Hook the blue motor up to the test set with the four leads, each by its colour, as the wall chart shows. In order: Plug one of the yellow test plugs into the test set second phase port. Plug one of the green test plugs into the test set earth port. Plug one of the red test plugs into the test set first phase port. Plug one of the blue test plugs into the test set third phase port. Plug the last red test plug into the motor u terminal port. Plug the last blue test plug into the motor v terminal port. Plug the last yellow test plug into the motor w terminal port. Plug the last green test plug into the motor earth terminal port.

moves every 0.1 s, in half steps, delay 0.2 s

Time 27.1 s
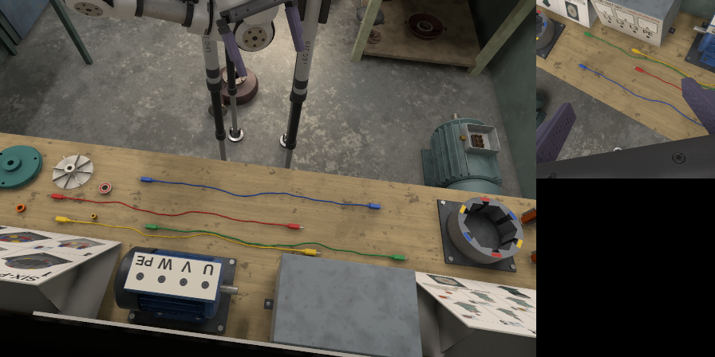C563 R511603360534579448415503448110e418606412

hold
R500494500
R500480500e500482500
R500464500e500464500
R500454500e500454500
R500452500e502454499
R500454500e502456499
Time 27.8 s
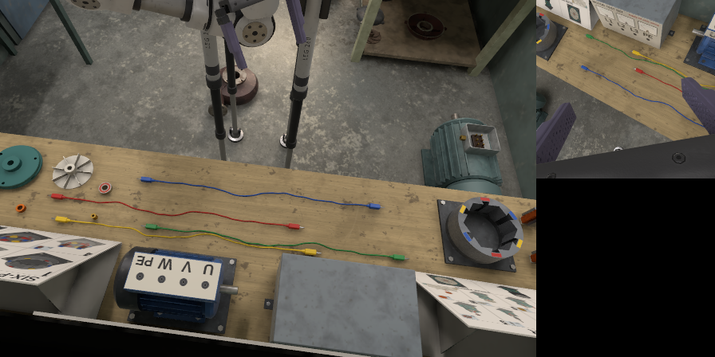C563 R511596360534579448415503448110e418599412

R500464500e498462501
R500478500e497474503
hold
hold
hold
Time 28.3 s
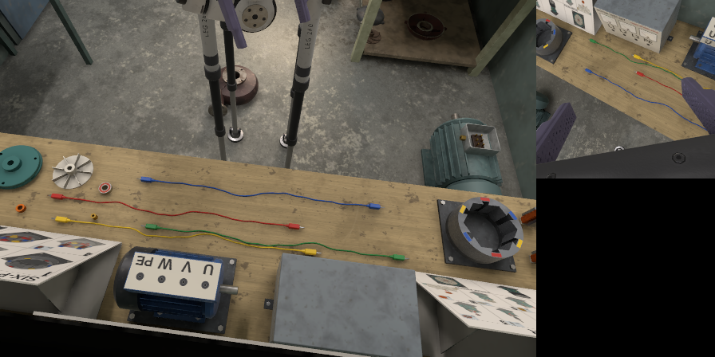C563 R511588360534578448415503448110e418591412

hold
hold
R502500499
R505504496502498499500
R513508491503494497500e502498493
R524514485503488497500e504496489
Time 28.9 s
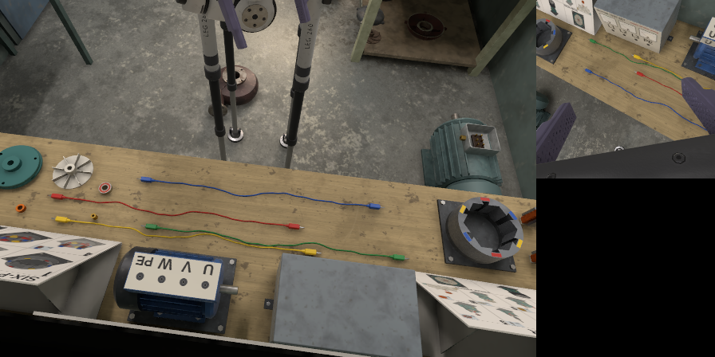C563 R511589360535579449415503447110e418591411

R534522481505484496500e505496485
R541530474508482493500e507498478
R547534469509478492500e509498474
R555540465508476491500e511496470
R561548463508474488500e512496468
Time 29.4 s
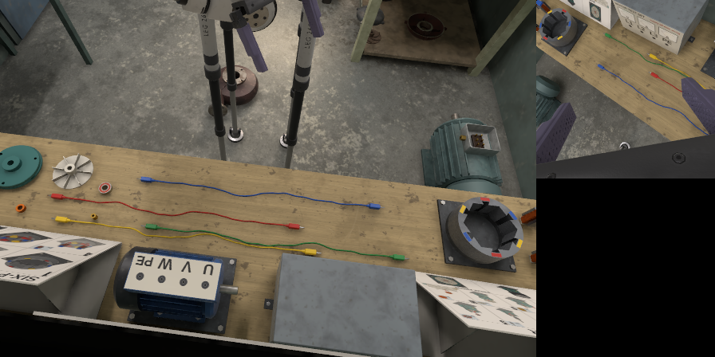C563 R521595354545580460424510435110e419590406

R565554462508474485500e514496467
R565562459507476483500e514500464
R563568456505478482500e515500463
R558574454504482480500e518500463
R554580453503484482500e518498463
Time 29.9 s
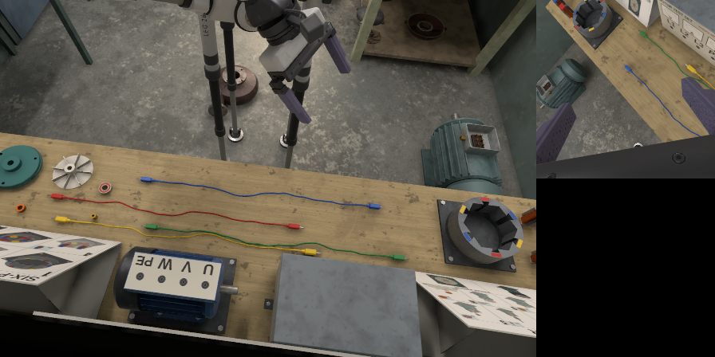C563 R538611342563575478443524421110e423589396

R549588452498488483500e521498463
R539594450497494484500e519500464
R526598451495498486500e519500467
R516602451492500488500e521496469
R505606454489504491500e520496472
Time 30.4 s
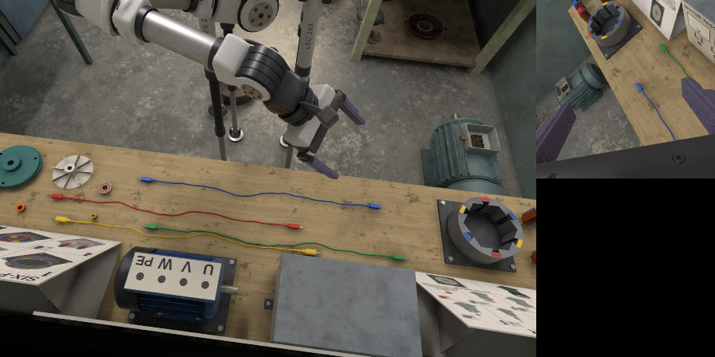C563 R550636329575564484456531416110e429589386

R490606455488508495500e520496474
R479602457486510499500e521494476
R469598461484510503500e520492477
R461592468484510506500e520492480
R457584472484510509500
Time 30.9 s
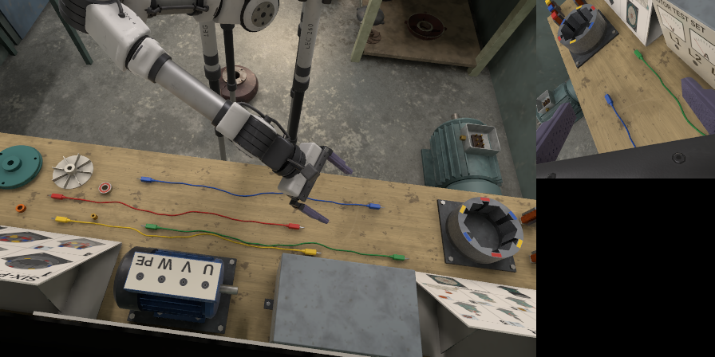C563 R547664318576559473452522415110e434589378

R455576476485510510500
R454564481485508510500
R457552484488506511500
R461542489489506509500e511496491
R468532491491506508500e508496493
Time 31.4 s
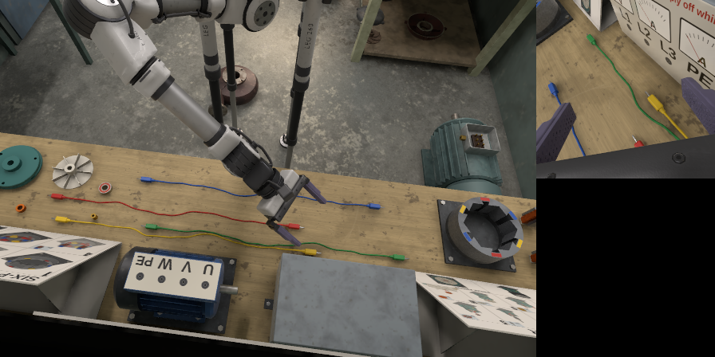C563 R534685312568561458444505417110e438588374

R479522494495504507500e506498495
R489510496e507496496
R496504498498500501500
R500500500
hold
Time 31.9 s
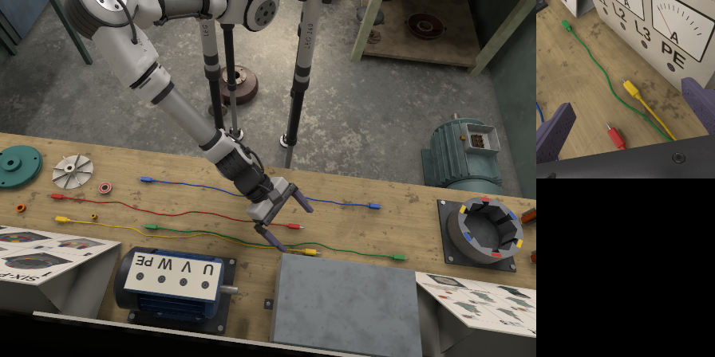C563 R530689311564562455443500418110e439588373

hold
R500500500500500500460
R500500500500500500460
R500500500500500500460
hold
R500500500500500500460
R500500500500500500460
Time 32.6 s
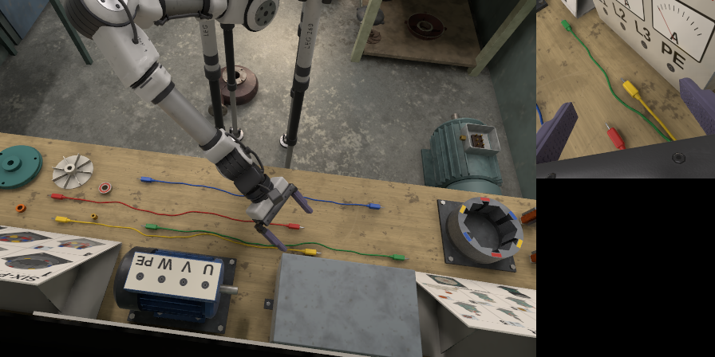C563 R530689311564561455443500418092e440588373

R500500500500500500467
hold
hold
hold
R503504497
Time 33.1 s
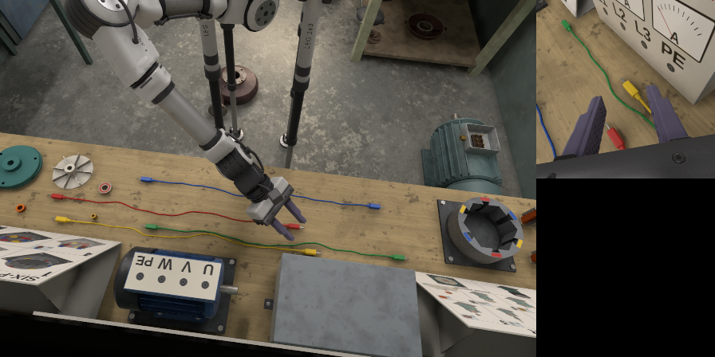C563 R530689311564561455443500418037e440588373

R515520487
R527534476
R536546471
R536546471502502499500
R530540477
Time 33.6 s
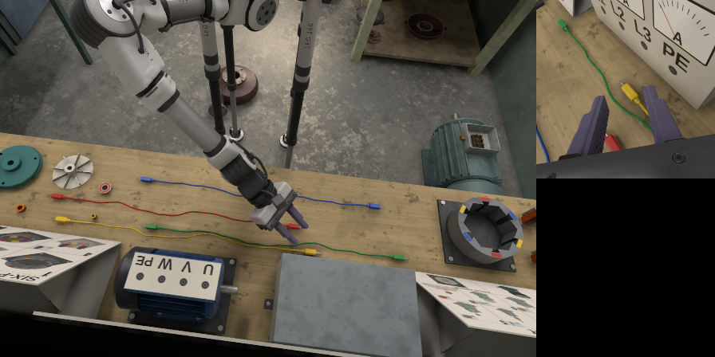C563 R534694307565561455443500418037e445593366

R521534482
R517530486
R513526491
R507514496
R502504499
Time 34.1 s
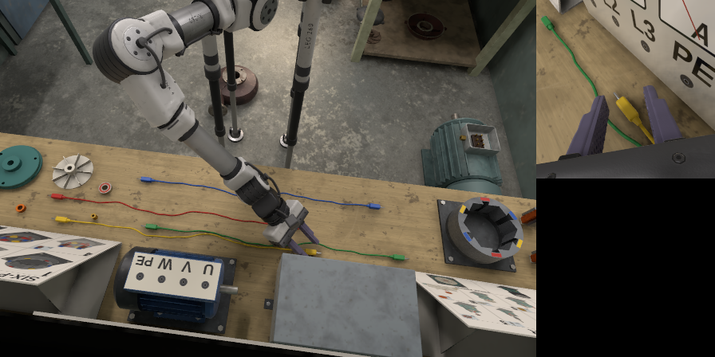C563 R541704302565561455442501418037e451601358

hold
hold
R500510500
R503518500498498501500
R504522499
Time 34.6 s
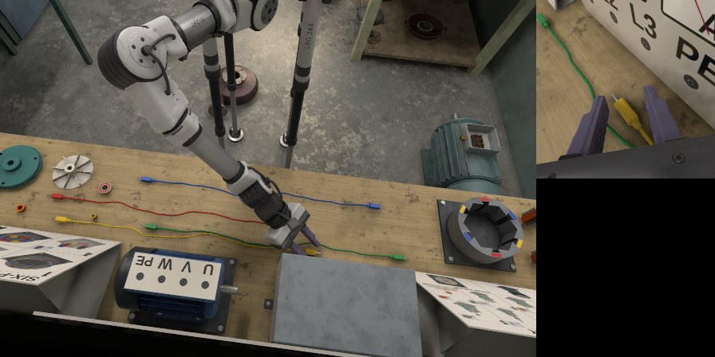C563 R541706302564561455442501419037e451602357

R503520500
R500512500
R500506500
hold
R500506500501498502479
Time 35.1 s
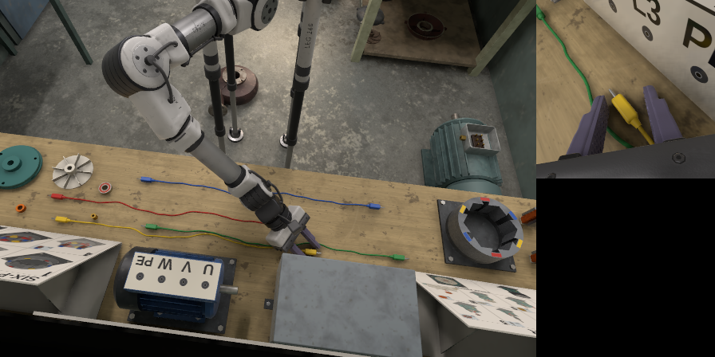C563 R542709302565561454443499418037e452605356

hold
hold
hold
hold
hold
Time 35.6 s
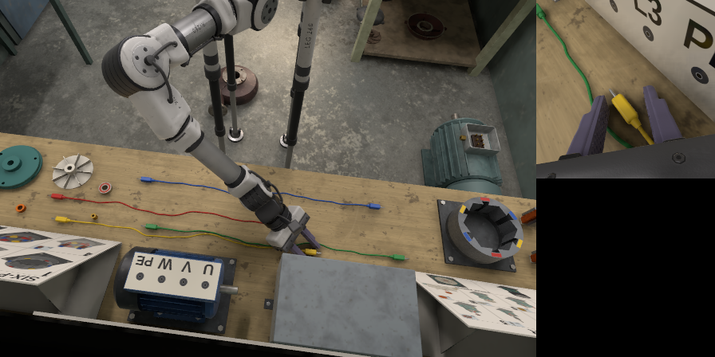C563 R541709301565561455444499417023e451605357

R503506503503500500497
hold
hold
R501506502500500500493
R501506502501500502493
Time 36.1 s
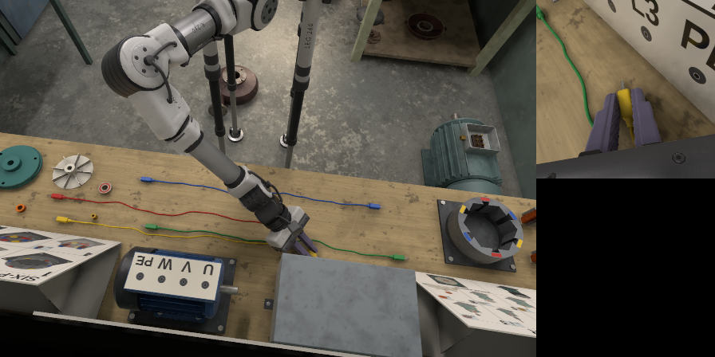C563 R542709301565561455443499418014e451605356

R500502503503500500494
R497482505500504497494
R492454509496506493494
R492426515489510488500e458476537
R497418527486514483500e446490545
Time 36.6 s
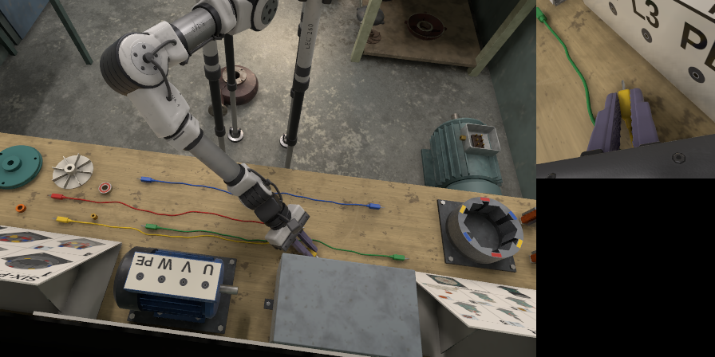C563 R541705302565559453441500419012e450602358

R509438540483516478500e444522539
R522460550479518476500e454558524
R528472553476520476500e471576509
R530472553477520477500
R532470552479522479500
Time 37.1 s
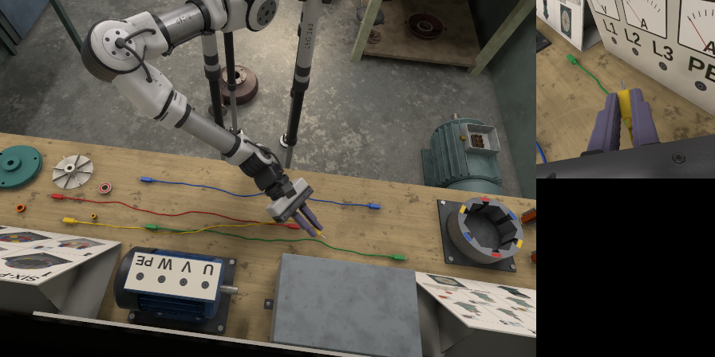C563 R544690313565537434429499429012e439609366

R532470549479524482500
R532466543478528484500
R534464536483530486500
R534464521491534492500
R534466505499536498500
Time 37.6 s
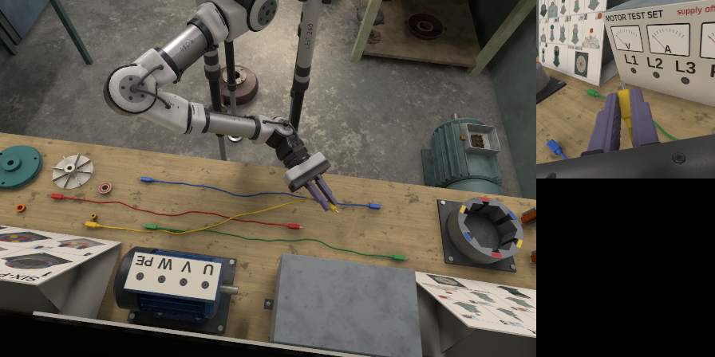C563 R553681326551513415415500448012e443632361

R530470489508534503500
R526474475517532507500
R521478466522528507500
R518484460527524506500
R514486456529522506500
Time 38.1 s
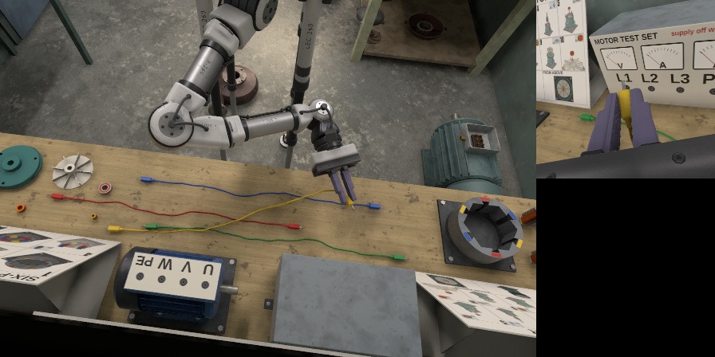C563 R560673322523523406403500476012e461646353

R512488453531520505500e540492481
R510496451532518504500
R508508448531518502500
R502542451525518502500
R500572455520520499500
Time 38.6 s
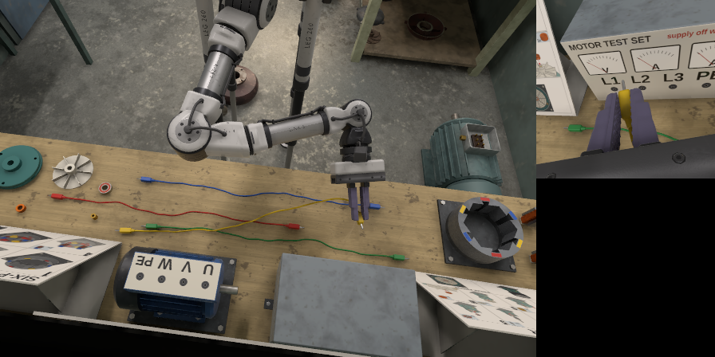C563 R563672309504551414400500495012e472647349

R498586462514518498500
R495586470508516501500
R494570478506512500500
R497550487504508499500
R499526496
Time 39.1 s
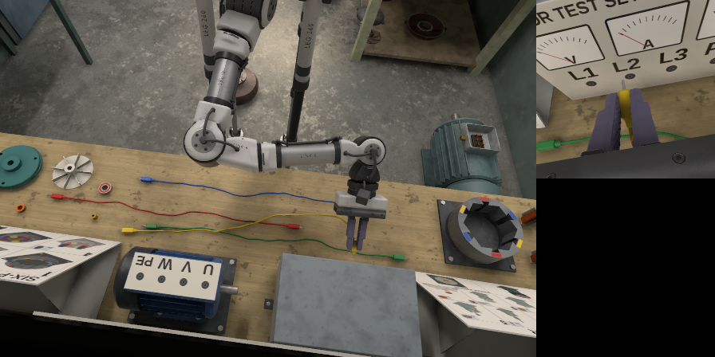C563 R563693299491561421401500511012e478656350

R500510500
hold
hold
R496508490
R493516480502500499500
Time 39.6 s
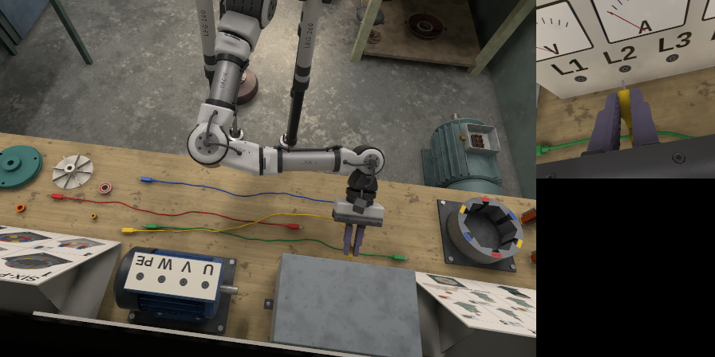C563 R562696298490562422401500513012e478657350

R493518477
R497512481
R497506484
R498500486
R497498484
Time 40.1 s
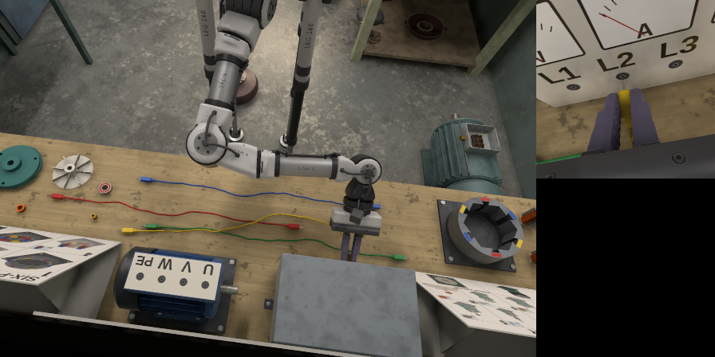C563 R561700293490563423401500513012e477658351

R498500486
R499500487
hold
hold
R499498490
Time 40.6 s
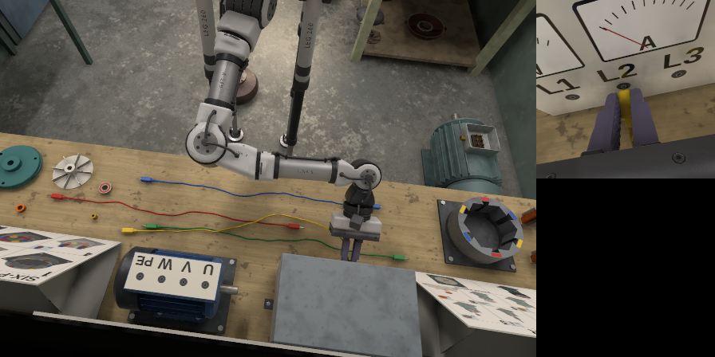C563 R561700291490563423401500513012e477657351

R499498480
R497498476
R496498471497500500500
R497500479494500500500
R499500477490500501500
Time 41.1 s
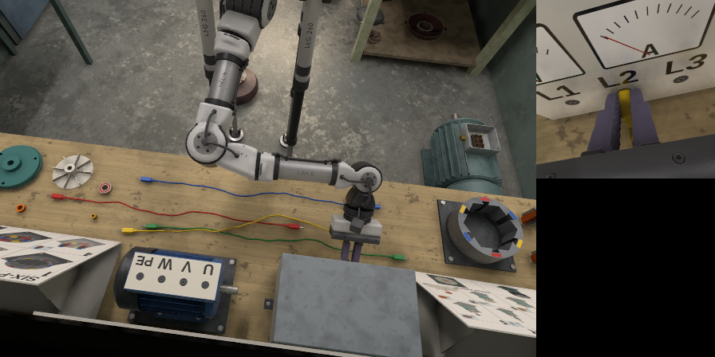C563 R560700289490564424401500513012e478657350

R499500477490500501500
R499500480490500501500
R499500490496500498500
R500498500502498499500
R500498500502498499500
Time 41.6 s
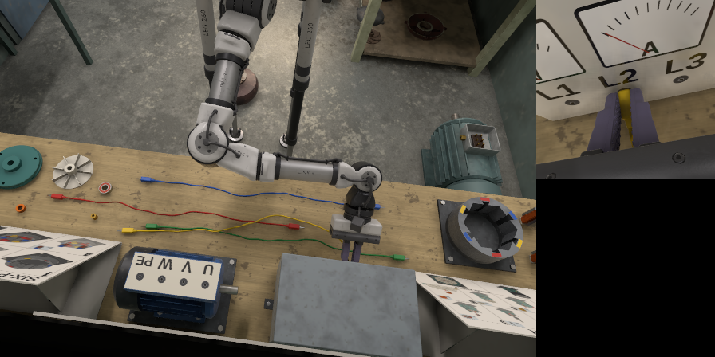C563 R560700289489562422401500513012e478657350

R500498500
R500498500500500500500
hold
R500498500500500500513
hold
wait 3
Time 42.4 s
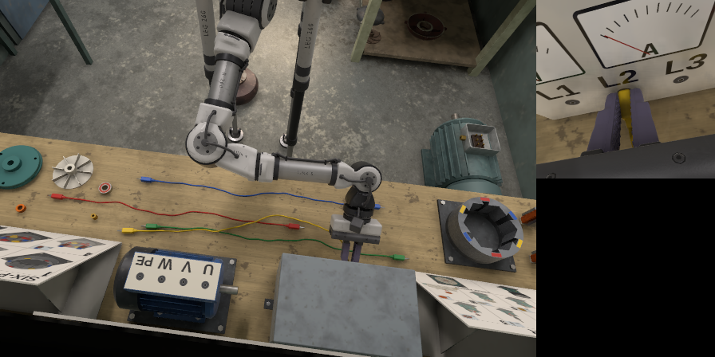C563 R560700289490563423401500513012e477657350

hold
R501500504
R503486521
R506470537500498500500
R512458550500490500500
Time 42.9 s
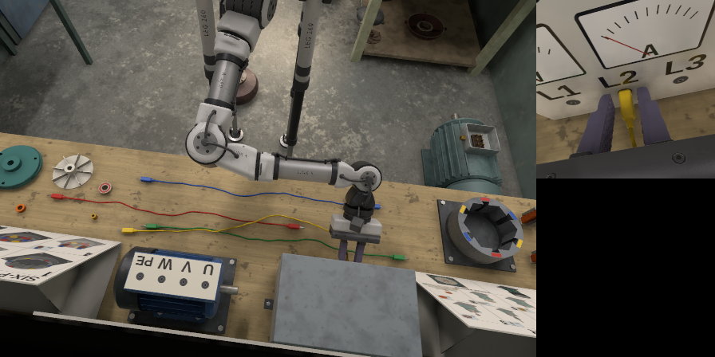C563 R561698291490563423401500513025e477657350

R516456552503482500500
R522466534503474500500
R526480515503466500500
R528488505503462500500
R527490503503462500500
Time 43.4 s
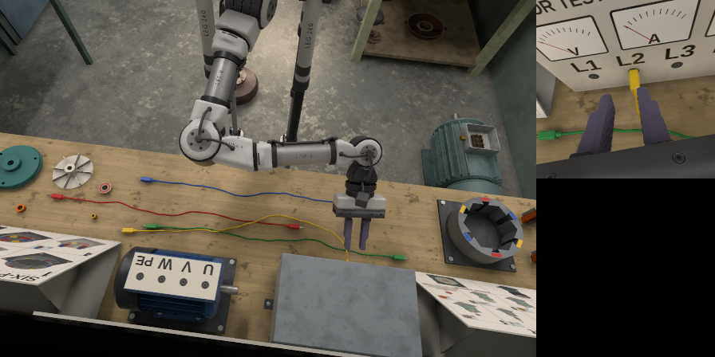C563 R565689301503564423400500497025e473653350

R528490505503464500500
R527492506503464500500
R527492506503462500500
R525492507503462500509
R525492507503462500500
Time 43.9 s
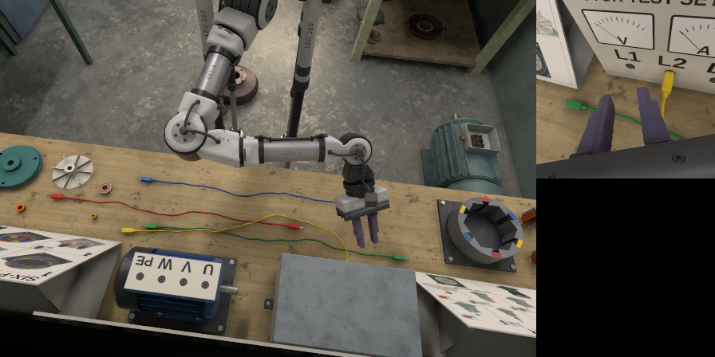C563 R573687302528566430407500463025e466647351

R525494507501462502500
R525496507501462502500
R525498507503464500500
R524498509503464500500
R524502509503462503500
